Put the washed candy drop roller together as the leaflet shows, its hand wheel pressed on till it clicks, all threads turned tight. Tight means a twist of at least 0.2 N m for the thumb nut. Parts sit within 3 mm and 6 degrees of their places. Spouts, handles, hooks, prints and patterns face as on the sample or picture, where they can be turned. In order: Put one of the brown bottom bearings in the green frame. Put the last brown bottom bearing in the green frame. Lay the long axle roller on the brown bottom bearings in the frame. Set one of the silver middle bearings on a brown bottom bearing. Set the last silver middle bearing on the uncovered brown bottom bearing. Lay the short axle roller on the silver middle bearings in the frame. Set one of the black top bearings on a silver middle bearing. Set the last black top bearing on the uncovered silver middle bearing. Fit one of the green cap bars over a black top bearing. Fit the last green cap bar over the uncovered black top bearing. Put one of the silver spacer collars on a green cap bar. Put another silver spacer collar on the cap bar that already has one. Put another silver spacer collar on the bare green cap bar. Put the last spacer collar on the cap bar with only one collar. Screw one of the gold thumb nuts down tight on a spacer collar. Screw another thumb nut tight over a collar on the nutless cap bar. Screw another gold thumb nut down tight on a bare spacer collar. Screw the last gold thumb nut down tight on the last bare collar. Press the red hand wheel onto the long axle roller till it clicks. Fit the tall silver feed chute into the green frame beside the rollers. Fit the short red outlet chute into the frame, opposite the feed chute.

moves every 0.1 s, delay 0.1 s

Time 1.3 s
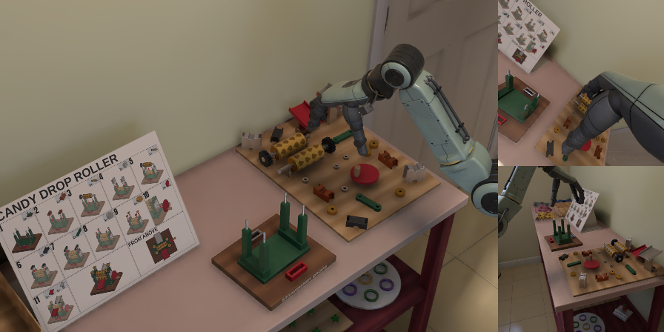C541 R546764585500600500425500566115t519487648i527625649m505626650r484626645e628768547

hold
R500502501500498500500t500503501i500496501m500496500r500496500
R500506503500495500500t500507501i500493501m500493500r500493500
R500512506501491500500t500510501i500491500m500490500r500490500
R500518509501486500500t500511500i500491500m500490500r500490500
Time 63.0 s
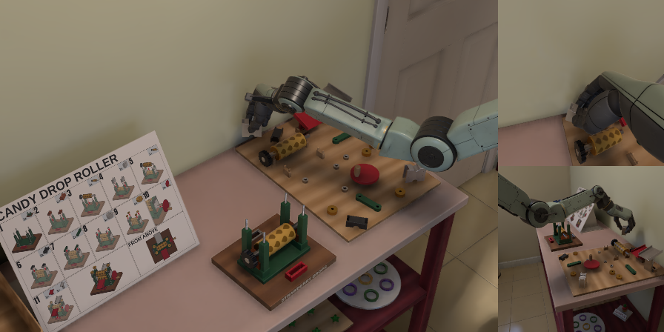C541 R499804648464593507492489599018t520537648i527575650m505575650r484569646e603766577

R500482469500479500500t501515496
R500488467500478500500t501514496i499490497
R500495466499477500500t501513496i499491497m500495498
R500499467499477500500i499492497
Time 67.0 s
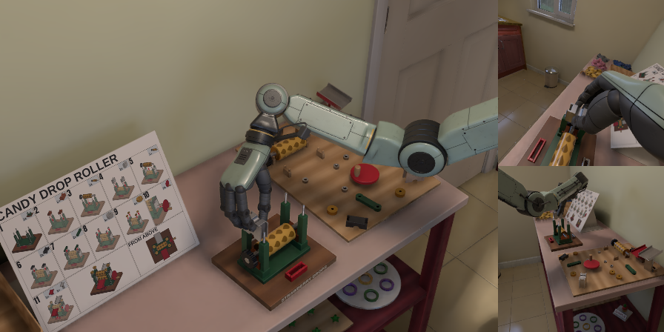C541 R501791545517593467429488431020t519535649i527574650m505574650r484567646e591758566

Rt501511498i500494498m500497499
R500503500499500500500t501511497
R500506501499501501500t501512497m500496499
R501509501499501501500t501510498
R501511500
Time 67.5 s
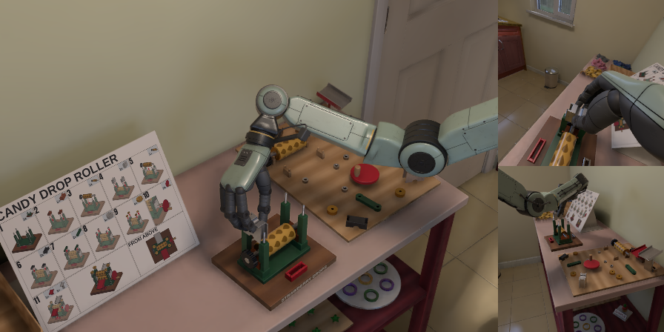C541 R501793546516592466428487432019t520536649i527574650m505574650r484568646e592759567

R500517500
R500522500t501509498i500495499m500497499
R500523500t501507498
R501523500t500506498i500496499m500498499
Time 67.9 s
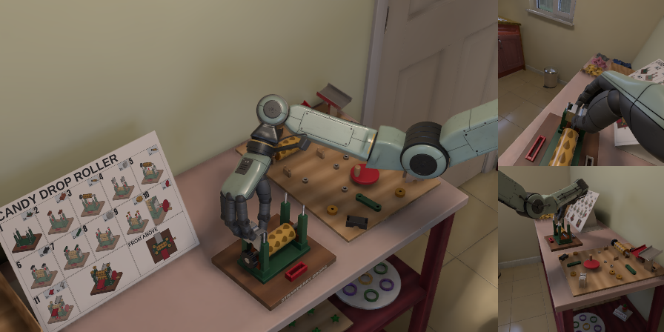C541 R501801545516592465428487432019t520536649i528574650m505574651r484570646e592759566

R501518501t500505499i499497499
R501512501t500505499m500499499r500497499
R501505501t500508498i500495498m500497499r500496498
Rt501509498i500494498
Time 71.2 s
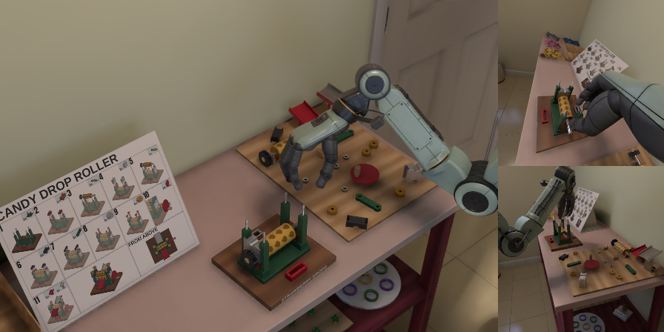C541 R536786573492596474401490494033t519530649i528582650m505583650r484583645e631787563

R540519530505523497500
R540519530505523497500
R541518530504523497500
R541517530504524496500
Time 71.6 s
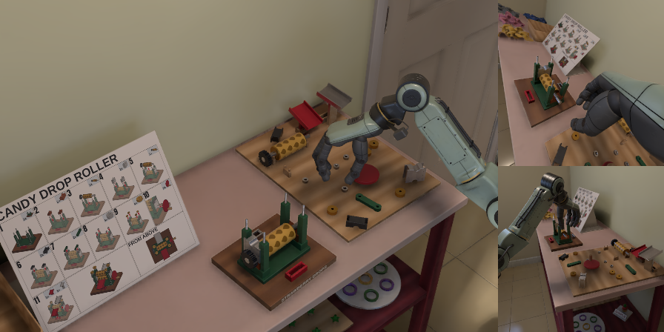C541 R553794587488598484405493529033t519530649i528582650m505583650r484583645e649793556

R541517531504524496500
R540517531504524496500
R540517531503524495500
R540516532503524495500
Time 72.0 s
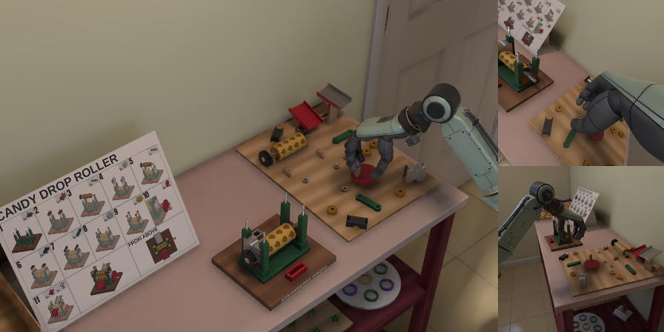C541 R571801601489599492422496562033t519530649i528582650m505583650r484583645e661795549

R540516532503524495500
R540517531502524495500
R541517531502524495500
R540516532502524494500
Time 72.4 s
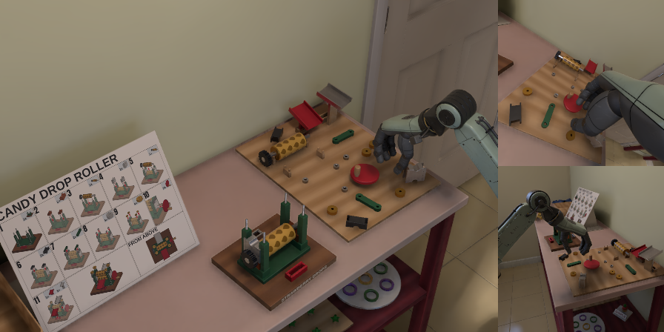C541 R589808615493600498449498586033t519530649i528582650m505583650r484583645e668796544

R538515531501523494500
R534514528501521495500
R525513520501515496500
R514512511501508497500
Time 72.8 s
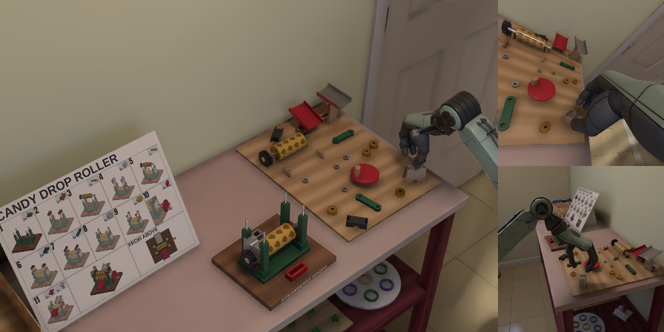C541 R604813627499600500477500597033t519530649i528582650m505583650r484583645e669796543

R506508505
R502503501500501499500
hold
hold
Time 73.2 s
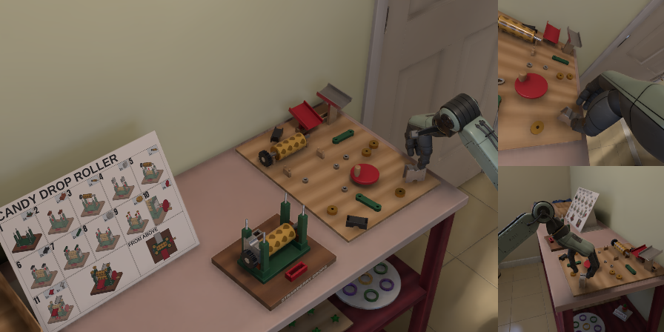C541 R605815628500600500480500598033t519530649i528582650m505583650r484583645e669796543

hold
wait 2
R500505500
R500511500
R500514499500501500500
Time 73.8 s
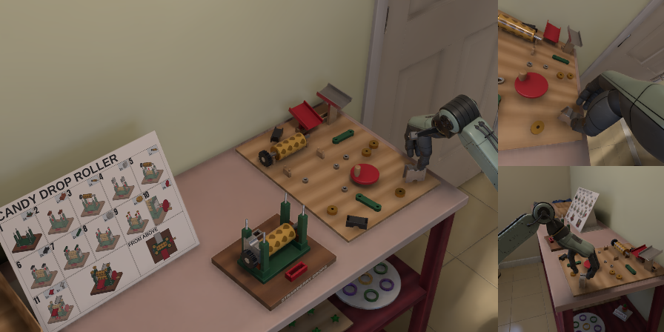C541 R605818628501600500480500598033t519530649i528582650m505583650r484583645e670795542

R500514499
R500513500
R500511500t500502500i500498500m500498500r500498500
R500506500t500505500i500495500m500494500r500495500
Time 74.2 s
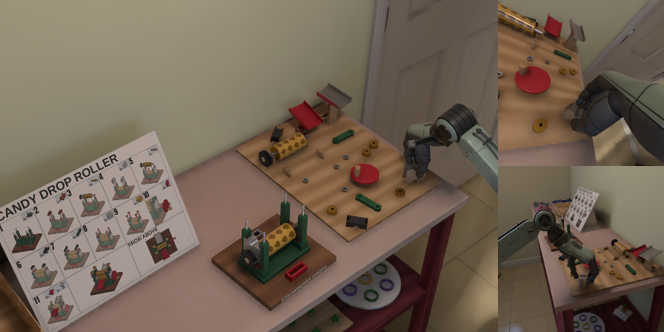C541 R605824628501600500481500598031t519531649i528581650m505582650r484582645e672795541

Rt500505500
Rt500505500i500495500m500494500r500495500
Rt500504500i500495500m500496500r500495500
Rt500507498i499496499m500497499r500494500
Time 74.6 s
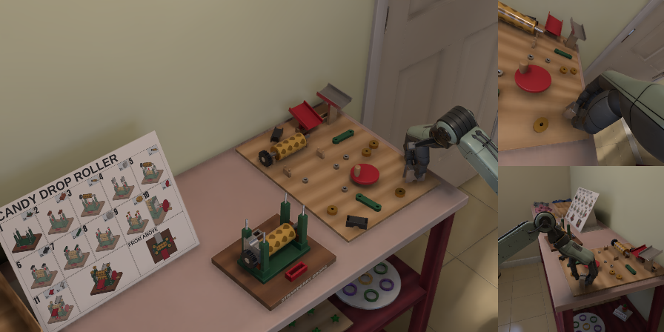C541 R605824628500600500481500598021t520535649i528576650m505576650r484576645e672795541

Rt502521493i499489496m501494497r500495500
Rt504533486i499483493m501491495
R500499500t503528489i500484494m501491496
R500494500t502528490i500482494m500489496r500498500
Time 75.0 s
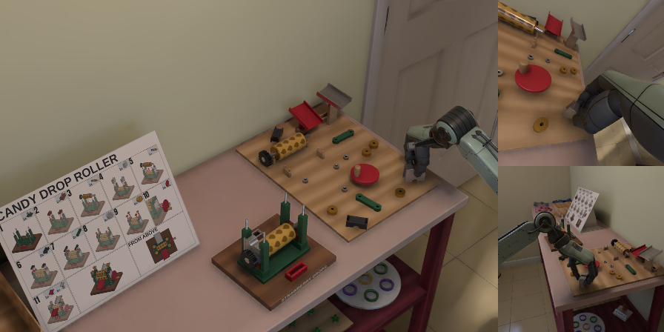C541 R605824628501600500481500598017t520540647i527576650m505576650r484571645e672795541

R499489499t502529489i499479493m500488496
R496484497500497500500t502528489i499480493
R491481494500492500500t502526490i499482494m501489496
R482481487500486500500t502523492i500485495m501491496
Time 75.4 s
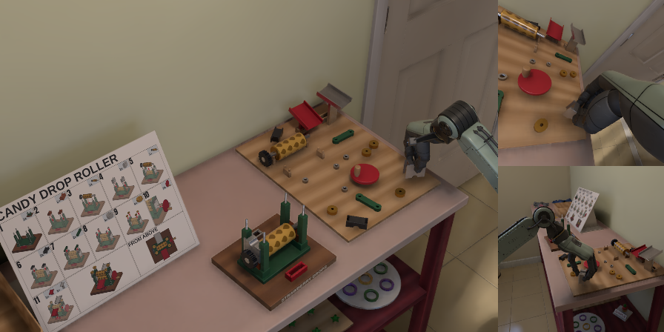C541 R603818626500600500475500597017t520539648i527576650m505576650r484570645e670795542

R474483481500481500500t502520493
R471485479500479500500t501519494i500486496m501492497
R471485479500478501500t501518494i500487496
R471485479500478501500t501518494
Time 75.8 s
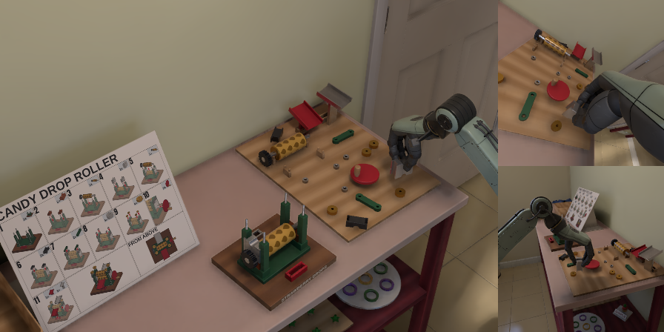C541 R591810617500600501446499584018t520538648i527576650m505576650r484570645e668796545

R470486479499478500500t501517494i500488496
R470487478499478500500t501517495
R471486479499478501500t501519494m500492497
R471485479499478501500t502522493i499487496
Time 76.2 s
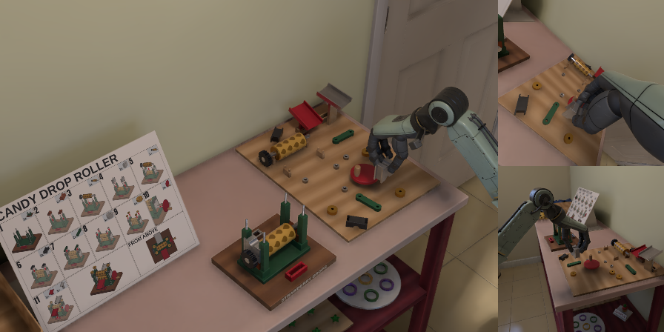C541 R578804607500600501421500562018t520538648i528575650m506575650r484570645e662795549

R470486479499478500500
R470486479500478500500
R470485479500478501500t502521493
R470485479499478501500
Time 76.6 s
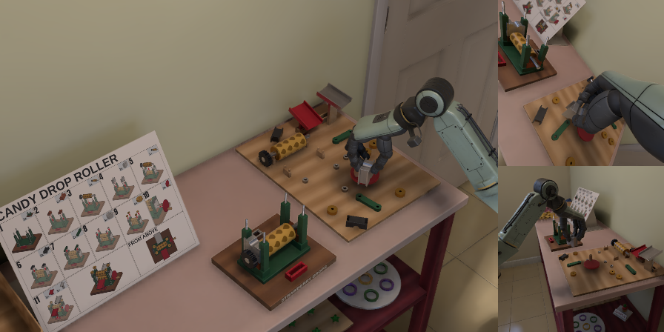C541 R565798598500600501405500532018t520538648i527575650m505575650r484570645e652794555

R471484479499478500500
R471484479499478500500t501520494
R470484479499478501500
R470484479499478501500
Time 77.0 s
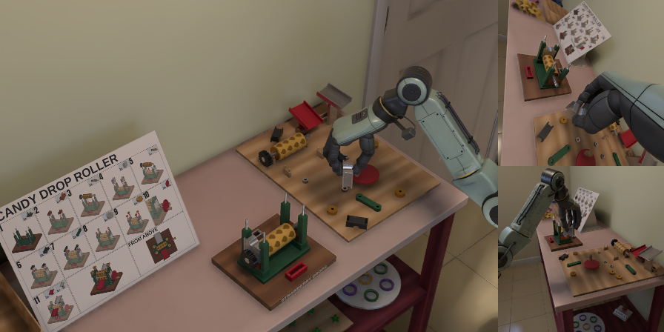C541 R552791588500600501400500498018t520538648i527575650m505575650r484570645e639790561

R470483479499478500500
R470481478499478500500t501518494i499488496
R471482479499479501500
R471485479499479501500t501517494m500493497
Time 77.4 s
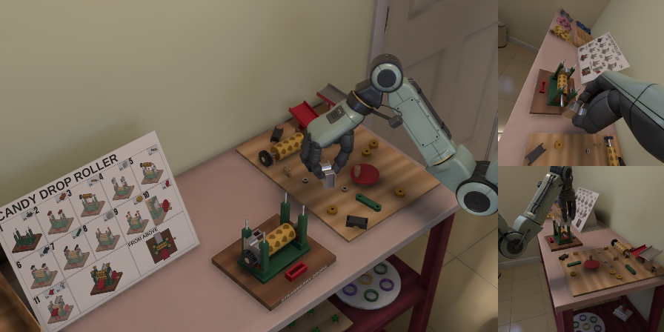C541 R537783577499600500408500461018t520538648i527575650m505575650r484570645e624783566

R471488479499479500500t501517495
R473490481500480500500
R476494483500482501500t502520494i500487496m500492497
R481501486499486501500
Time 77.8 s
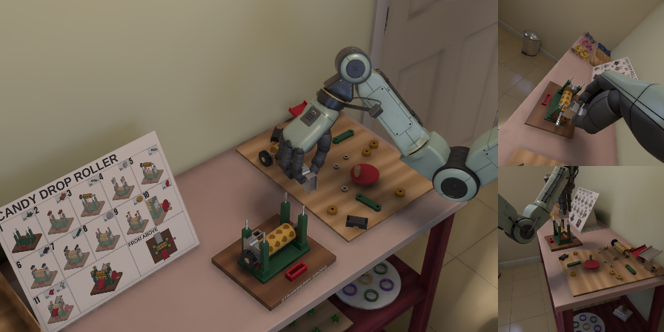C541 R527779570500600500422500438018t520538648i527575650m505575650r484570645e610775568

R486509490499490500500
R493517495500494501500
R498522499500498501500
R500521500t501519494i500488496m501493497
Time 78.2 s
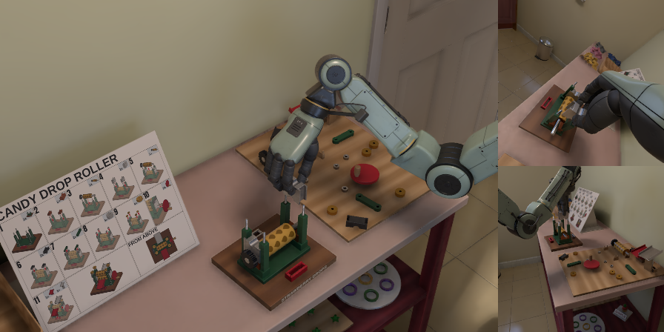C541 R523787567500600500429500430018t520538648i527575650m504575650r484570645e609775567

R501516500
R501509500
hold
hold
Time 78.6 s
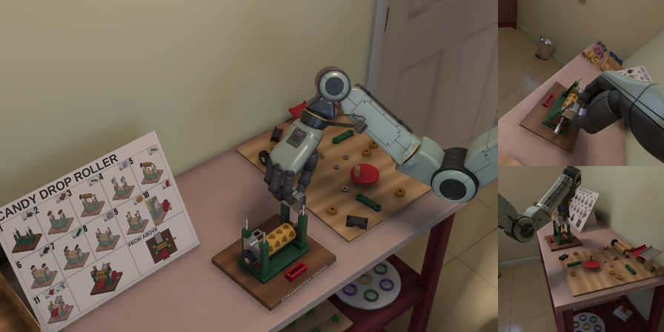C541 R523791567499600500428499430018t520538648i528575650m505575650r484570645e612776566

hold
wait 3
R500503499
R500507499499499501500
R500509499
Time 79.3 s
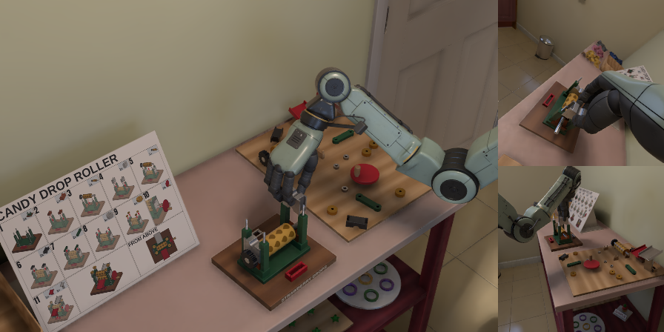C541 R523793567499600499429498430018t520538648i528575650m505575650r484570645e612777566

R501511500
R501516500
R500521500
R500523500
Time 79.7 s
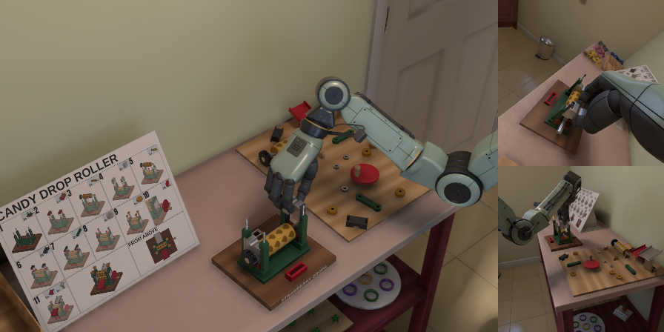C541 R523800567499600499429498430018t519538648i528575650m505575650r484570645e615779565

R500522500
R501518500r500496499
R501512500
R500506500
